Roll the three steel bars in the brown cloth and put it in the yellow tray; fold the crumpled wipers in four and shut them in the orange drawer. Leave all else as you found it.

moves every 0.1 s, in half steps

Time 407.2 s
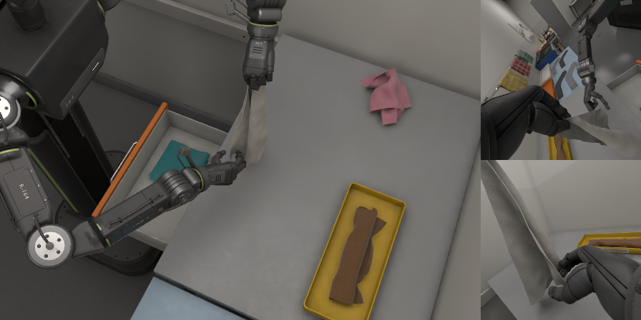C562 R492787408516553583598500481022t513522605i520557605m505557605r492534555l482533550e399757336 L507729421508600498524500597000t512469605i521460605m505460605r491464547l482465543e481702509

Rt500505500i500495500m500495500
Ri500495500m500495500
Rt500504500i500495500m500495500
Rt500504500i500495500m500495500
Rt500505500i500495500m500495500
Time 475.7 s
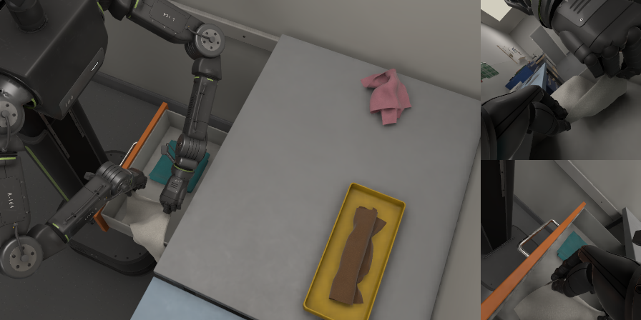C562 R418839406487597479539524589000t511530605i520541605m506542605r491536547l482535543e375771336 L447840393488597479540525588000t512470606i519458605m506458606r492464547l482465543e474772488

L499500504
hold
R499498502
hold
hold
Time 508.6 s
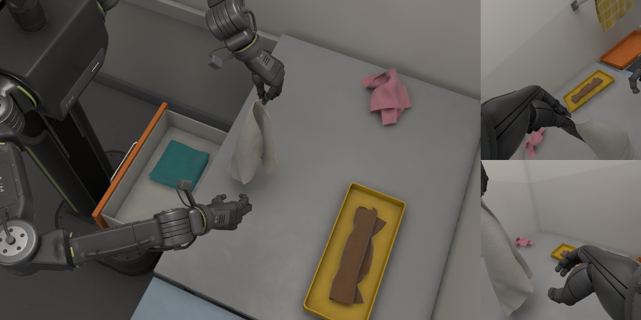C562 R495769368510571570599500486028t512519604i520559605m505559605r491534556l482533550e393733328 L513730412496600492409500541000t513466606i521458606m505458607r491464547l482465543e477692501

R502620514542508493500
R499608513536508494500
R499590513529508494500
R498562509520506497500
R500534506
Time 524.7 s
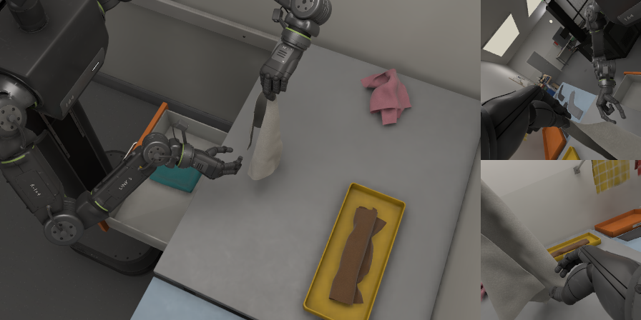C562 R495786406570547554561500421024t513521604i520557605m505557605r492534556l482533550e391794366 L516729415495595470564526572000t512466606i521459605m505458607r491464547l482465543e482703493

R543514557
R533512551e540500541
R522510544e534496526
R512504528e524494512
R504502515e514496504
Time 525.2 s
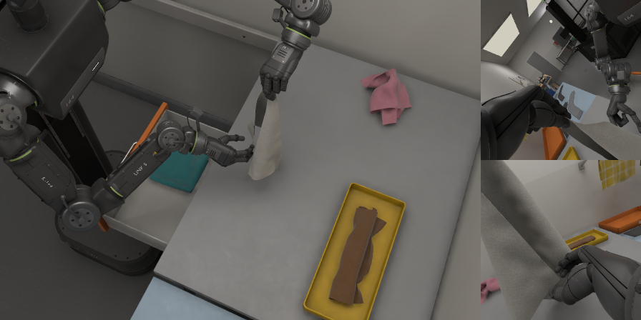C562 R503789417571547552559500419024t513521604i520557605m505557605r492534556l482533550e398795374 L516729415495595470564526572000t512466606i521459605m505458607r491464547l482465543e482703493

hold
hold
hold
hold
hold
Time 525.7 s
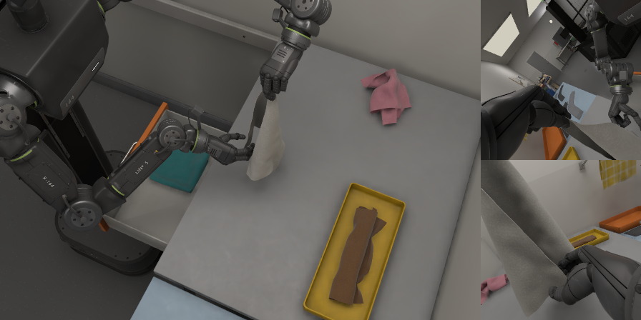C562 R503789418571547552559500419024t513521604i520557605m505557605r492534556l482533550e399795374 L516729415495595470564526572000t512466606i521459605m505458607r491464547l482465543e482703493

R498500499
R499500496
hold
hold
hold
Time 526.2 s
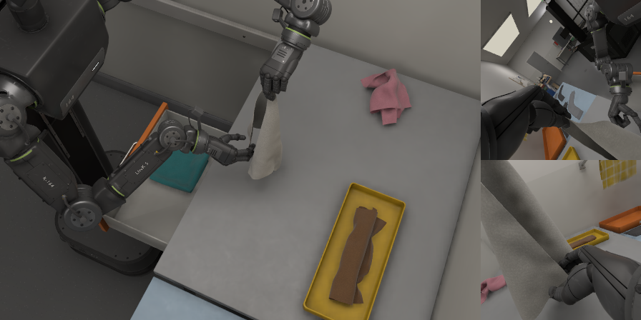C562 R503789417571547552559501419024t513521604i520557605m505557605r492534556l482533550e398795374 L516729415495595470564526572000t512466606i521459605m505458607r491464547l482465543e482703493

hold
hold
hold
hold
hold
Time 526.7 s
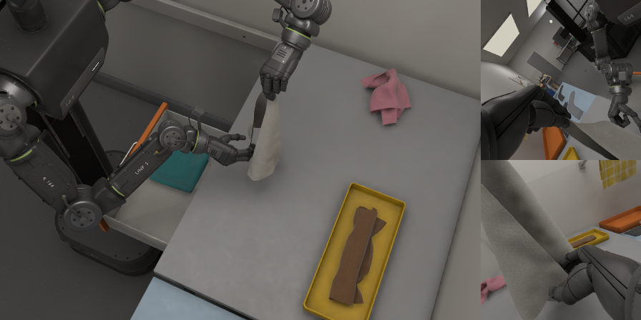C562 R503789417571547552559500419024t513521604i520557605m505557605r492534556l482533550e398795374 L516729415495595470564526572000t512466606i521459605m505458607r491464547l482465543e482703493

hold
hold
hold
hold
hold
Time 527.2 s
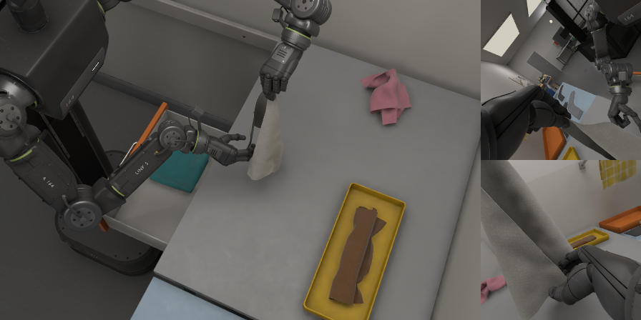C562 R503789417571547552559500419024t513521604i520557605m505557605r492534556l482533550e398795374 L516729415495595470564526572000t512466606i521459605m505458607r491464547l482465543e482703493

R496494499t500505500i500496500m500495500
R495490497
Ri500496500m500495500
Rt500504500i500496500m500495500
R498496499i500496500m500495500
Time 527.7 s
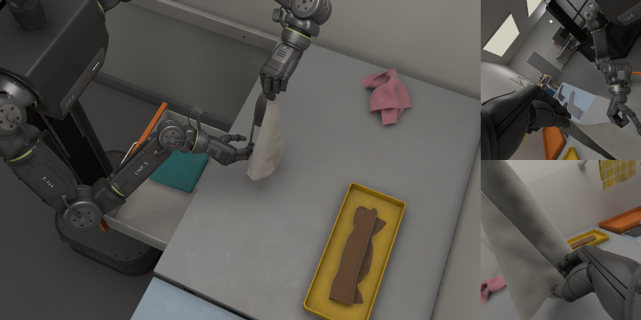C562 R503788417571547552559501419013t513526604i520553605m505552605r492534556l482533550e399794374 L516729415495595470564526572000t512466606i521459605m505458607r491464547l482465543e482703493

Rt500503500i500496500m500495500
Rt500503500i500496500m500495500
Rt500504500i500496500m500495500
Ri500495500m500495500
Rt500504500i500495500m500496500
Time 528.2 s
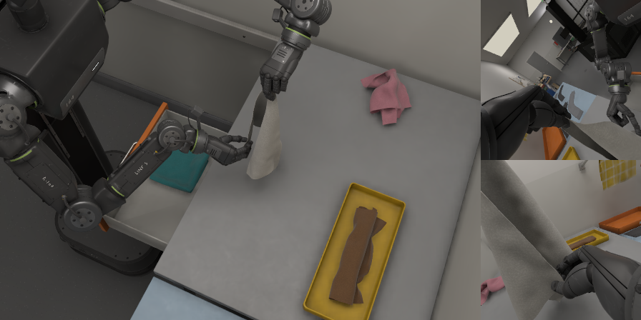C562 R503788417571547552559500419002t513531604i520547605m505544605r492534556l482533550e399794374 L516729415495595470564526572000t512466606i521459605m505458607r491464547l482465543e482703493

Rt500504500i500495500m500495500
Rt500505500i500495499m500495499
Rt500506500i500494499
Rt500505499i500496499m500497499
Rt500509497i499496499m499494498r500500499l500500499
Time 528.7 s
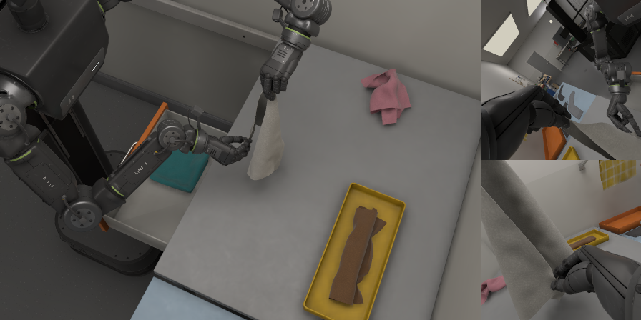C562 R503788417571547552559500419000t513531606i521542606m506542607r492534556l482533550e399794374 L516729415495595470564526572000t512466606i521459605m505458607r491464547l482465543e482703493

Rt501515495i497494498m499491496r500500497l500500498
Rt501515495l501500498
Ri498494498l501500498
Rr500500498l501500498
Rr500500498
Rr500500498l500500498
Rr500500498l500500498
Rr500500498
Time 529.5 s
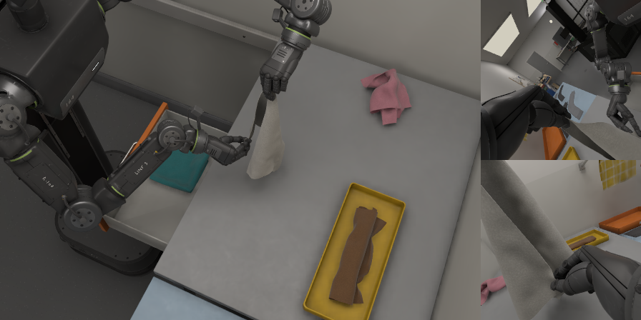C562 R503788417571547552559500419000t513530606i520541605m507540606r492534551l482533546e399794374 L516729415495595470564526572000t512466606i521459605m505458607r491464547l482465543e482703493

Rr500500498l500500498
Rr500501498
Rl500501498
hold
R493496496r500501499 L494500502502496499500
R487494491498498501500l500501499 L495500504502488499500
R479490485497494503500 L491500507504476499500e502498537
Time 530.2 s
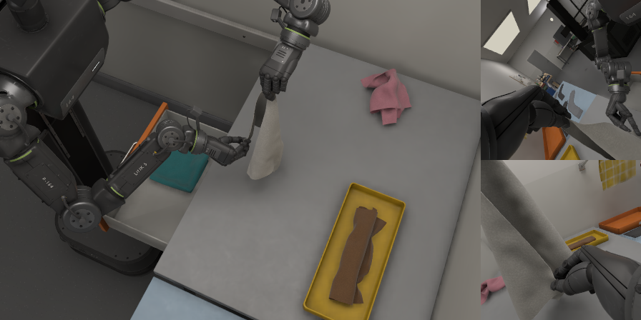C562 R502787416571547553560500420000t513530606i520541605m507540606r492535548l482535543e398794373 L516730415496595470562525574000t512466606i521459605m505458607r491464547l482465543e482702494

R471488477495492505500r499501499 L490500509506466498500e498496552
R466484474495490505500 L488500510506460498500e496496559
R463484471495488505500 L488500510508456498500e493496558
R463482471495488505500 L488502510508454498500e492496554
R462482469495488505500 L488502510508454498500e492494546
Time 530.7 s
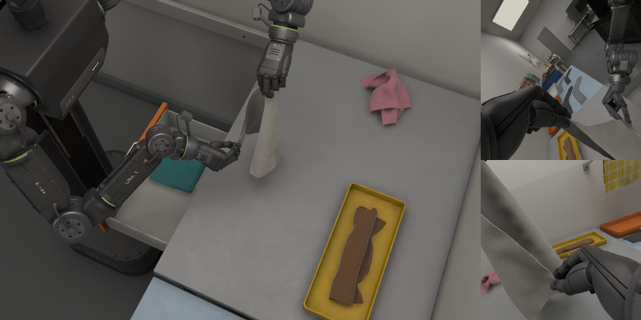C562 R496785412566551555564500423000t513530606i520541605m507540606r491536547l482535543e395792365 L515730417504597475542521588000t512466606i521459605m505458607r491464547l482465543e481701506

R462482469495488505500 L490502509508454500500e490492540
R464484468493488506500 L490502509508454500500
R467482470493488506500 L489504511508454498500
R467480470493488506500 L487506512508456498500
R468476467491486511500 L485508514508456500500
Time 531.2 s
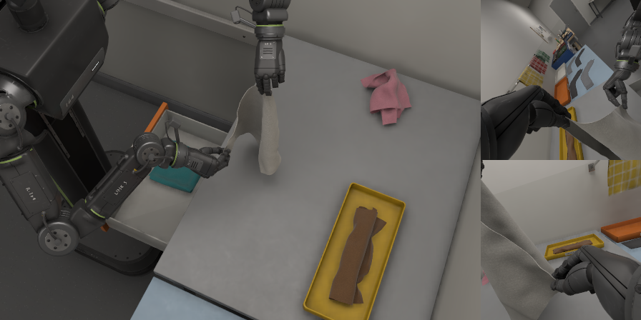C562 R490782406559556558570500429000t513530606i520541605m507540606r491536547l482535543e390788356 L513732419511598483513515598000t512465606i521458605m505458607r491464547l482465543e478697514

R469474465486482516500 L485510514509456502500
R475470461479480520500 L486512516509454504500
R479468460475480523500e517432441 L486514516507454504500
R481464460475480523500e522428446 L484516519507454504500e474462505
R481462462475480523500e522420446 L483518521507454504500e478468504
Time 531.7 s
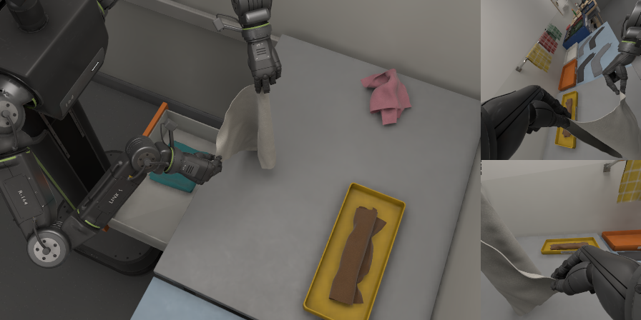C562 R484776398542571556579501439000t513530606i520541605m507540606r491536547l482535543e391777345 L511735423513599493479509597000t513465606i521458605m505458607r491464547l482465543e472689516

R481462462475478523500e520414447 L483520521510454506500e484476500
R481464462473478524500e519406447 L483520521510454506500e487480497
R482464459473478524500e516404452 L484522519510454506500e490484494
R483464461473480524500e516404460 L484522519507454504500e494488493
R486462464473480524500e518406468 L484522517507456504500e500496492
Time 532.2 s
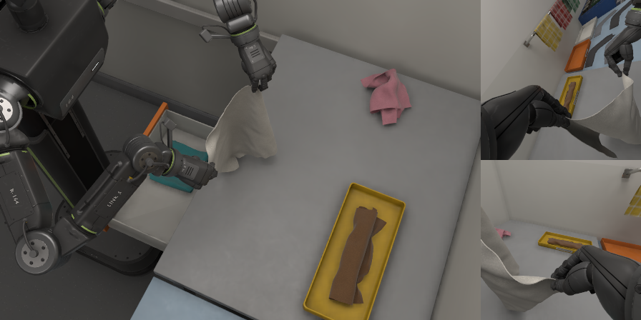C562 R480770390523586546586504450000t513530606i520541605m507540606r491536547l482535543e395760335 L508739427510599503450503587000t513465606i521458605m505459607r491464547l482465543e469685517

R487460468472480525500e523408477 L484522517507460504500e504502491
R491460474469482523500e529406484 L485520514508466506500e508506492
R494462479465482522500e530396490 L487520514508472506500e508508492
R495462483462484521500e532382495 L487520512506478507500e510510491
R498462486460484519500e532372502 L487520512506480507500e510512493
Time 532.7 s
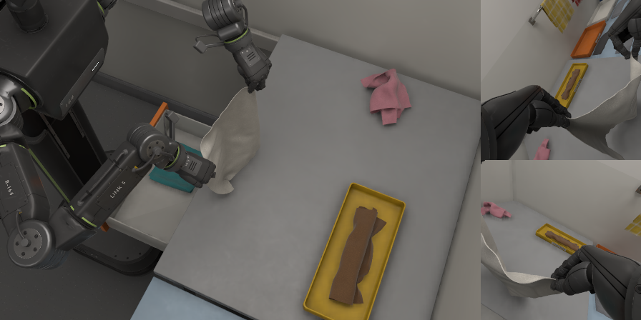C562 R478764384504596528591508459000t513530606i520541605m507540606r491536547l482535543e400740332 L506744429505599509433496574000t513465606i521458606m504459607r491464547l482465543e470686516

R498460486460484519500e530368510 L487520512506480507500e510512493
R499460488460484519500e528370519 L486518510506480507500e512512490
R498460486460484519500e524374527 L488520510507480509500e509508489
R500462485460484519500e522380535 L488520510505482509500
R500462485460484519500e522388542 L488520510504482507500
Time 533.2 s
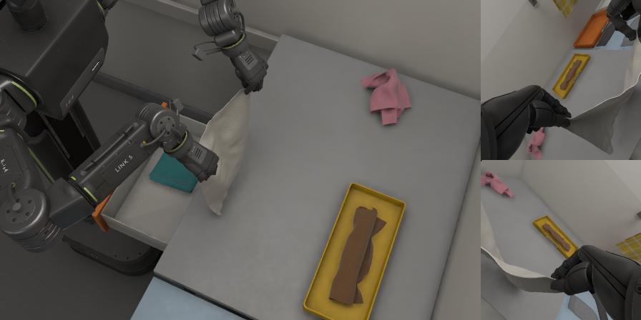C562 R478757381490599501594510467000t513530606i520541605m507540606r491536547l482535543e405715335 L504748431498599513424490564000t513465606i521458606m504459607r491464547l482465543e472687514

R499462488462486521500e519394547 L488520510504482507500
R499466490466488518500e517412545 L488518508505482505500
R498472492471490514500e513430540 L490516507505486505500
R498482494e510456528 L493510504503490503500
R497488497489496505500
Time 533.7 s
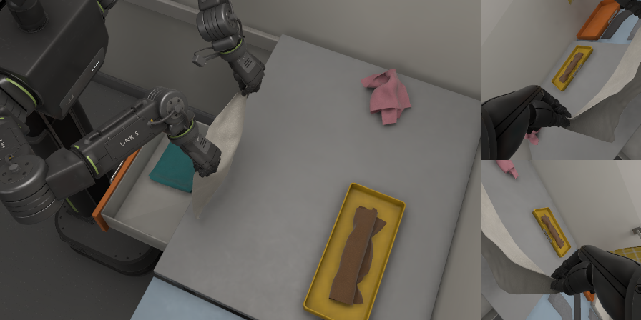C562 R478751378480596480595514472000t513530606i520541605m507540606r491536547l482535543e407699343 L502751433493599515419486556000t513465606i521458606m504459607r491464547l482465543e472687512

hold
hold
hold
hold
hold
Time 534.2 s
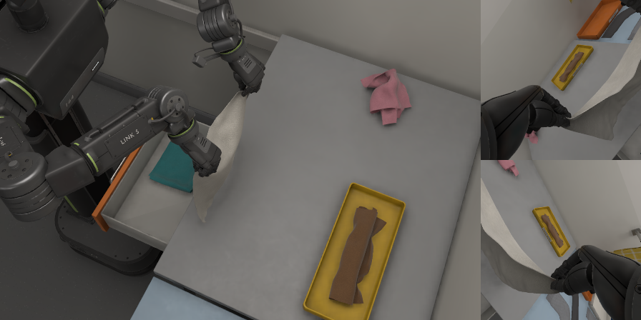C562 R478751378479596479595514472000t513530606i520541605m507540606r491536547l482535543e408697344 L502751433493599515418485556000t513465606i521458606m504459607r491464547l482465543e472687512

hold
R497500503 L498498499
hold
hold
R499498502
